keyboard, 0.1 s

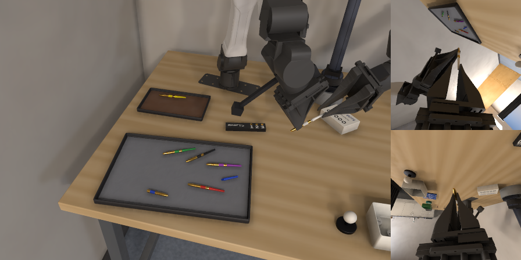R 225 475 582, 57 82 -3, -18 15 97, 5. L 289 451 602, -91 29 -31, 41 41 -81, 16. Camera 1398, 0 64 77, 100 0 0

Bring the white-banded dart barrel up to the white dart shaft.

R> x5 L> a1 i10 q6 j3 x1
